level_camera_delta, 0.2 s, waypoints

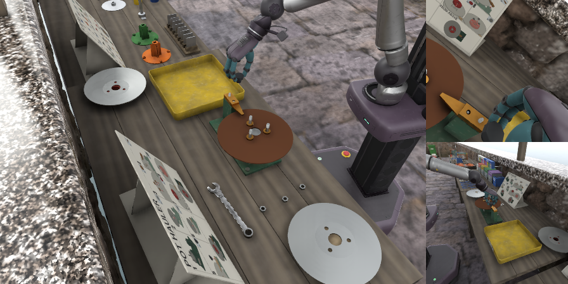R 95 703 965, -1 100 0, -87 -1 -48, 25, tips 15 27 124, 23 67 125, 6 67 125, -10 43 56, -22 41 51. Base. Camera 1674, 1 73 68, 100 -1 0

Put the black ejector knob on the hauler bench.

R548515540500502499485t504535485i498481493m500483492r500500500l500500500 B500500500
